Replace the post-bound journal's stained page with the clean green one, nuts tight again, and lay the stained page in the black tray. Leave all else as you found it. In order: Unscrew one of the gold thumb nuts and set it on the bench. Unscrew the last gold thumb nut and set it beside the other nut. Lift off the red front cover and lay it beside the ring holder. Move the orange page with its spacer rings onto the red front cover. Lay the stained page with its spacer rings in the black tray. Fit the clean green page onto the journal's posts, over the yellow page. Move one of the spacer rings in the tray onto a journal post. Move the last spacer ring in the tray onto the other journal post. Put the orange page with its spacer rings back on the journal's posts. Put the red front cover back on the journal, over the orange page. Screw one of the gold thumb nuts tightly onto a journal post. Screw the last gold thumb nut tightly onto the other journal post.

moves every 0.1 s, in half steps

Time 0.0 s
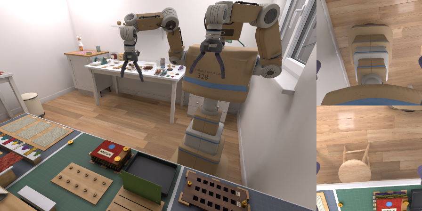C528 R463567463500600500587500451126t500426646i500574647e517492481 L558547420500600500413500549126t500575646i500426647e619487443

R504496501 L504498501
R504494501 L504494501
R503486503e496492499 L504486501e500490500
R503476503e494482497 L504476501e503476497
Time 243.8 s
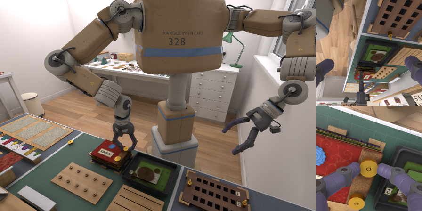C528 R466622376501600501599499485019t500482645i500517646e416532386 L568589353443582505491500400095t500556646i500445647e624498397

Rt500519492i500474488
hold
R502496504500502500500
R502496504500514500500
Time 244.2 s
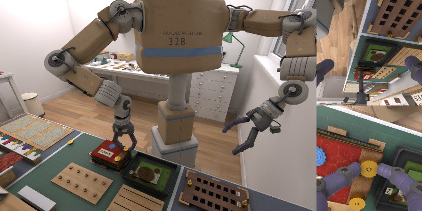C528 R466623376501600501599499485018t500482645i500517646e416532386 L568589353443582505491500400095t500556646i500445647e624498397

R502498504500528500500
R502498504499534501500
R503498503499536501500
R503498503500534500500
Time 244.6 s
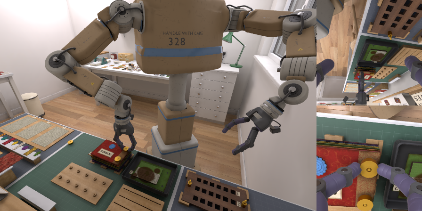C528 R466623376500600500594500466019t500482645i500517646e416533386 L568589353443582505491500400095t500556646i500445647e625498397

R500498503500534500500
R500498503500530500500
R502498504500522500500
R500498503500512500500
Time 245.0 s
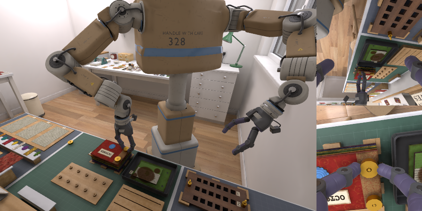C528 R466623376501600500584500446019t500482645i500517646e416533387 L568589353443582505491500400095t500556646i500445647e624498397

hold
hold
hold
hold
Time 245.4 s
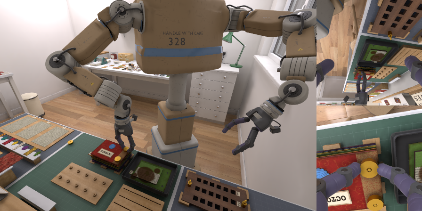C528 R466623376501600500583500444019t500482645i500517646e416533387 L568589353443582505491500400095t500556646i500445647e624498397

hold
hold
Rt500517492i500474488
Rt500509497i500487495
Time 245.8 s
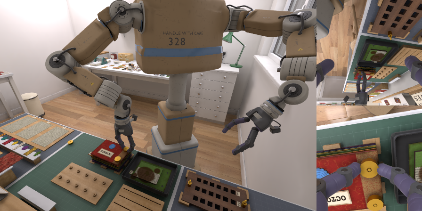C528 R466623376501600500583500444019t500482645i500517646e416533387 L568589353443582505491500400095t500556646i500445647e624498397

Rt500499500i500500501
R503498503t500498500i500502500
R503496503t500496500i500504500
R501490501t500488500i500512499
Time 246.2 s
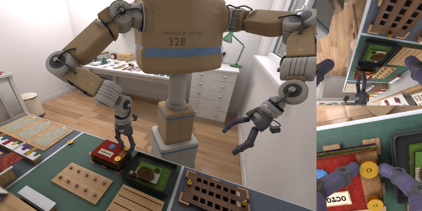C528 R466622376501600500583500444024t500479646i500520647e416533387 L568589353443582505491500400095t500556646i500445647e624498397

R500482503t500485500i500516499
R500462508t500490500i500511500e495480485
R499444516e495466473
R497428535499502501500e495456468
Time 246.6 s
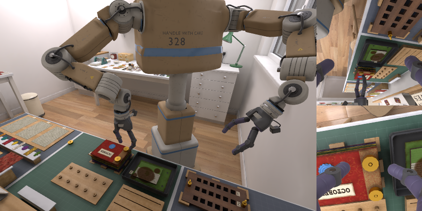C528 R465615378501600500582499443050t500466646i500533646e415529384 L568589353443582505491500400095t500556646i500445647e624498397

R495422553e499454466
R495436547e505462469
R495456531e510470471
R498476517e509482481
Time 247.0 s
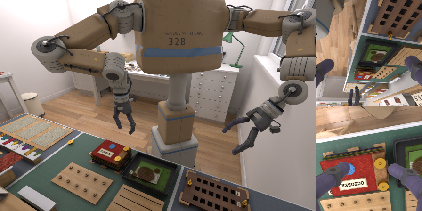C528 R464602386501600499582499443050t500466646i500533646e415520378 L568589353443582505491500400095t500556646i500445647e624498397

Re505492491
hold
hold
hold
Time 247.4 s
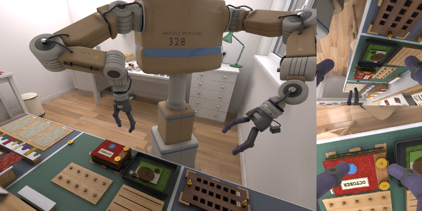C528 R464601387500600500582499443050t500466646i500533646e415519377 L568589353443582505491500400095t500556646i500445647e624498397

hold
hold
hold
hold
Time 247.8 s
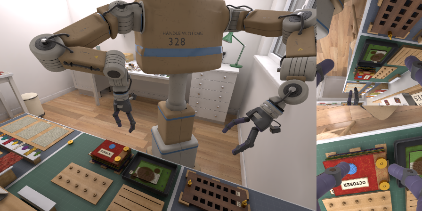C528 R464601387500600500582500443050t500466646i500533646e415519377 L568589353443582505491500400095t500556646i500445647e624498397

hold
hold
hold
hold
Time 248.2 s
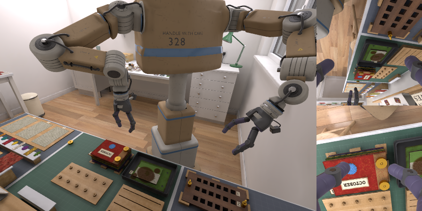C528 R464601387500600500582500443050t500466646i500533646e415519377 L568589353443582505491500400095t500556646i500445647e624498397

done
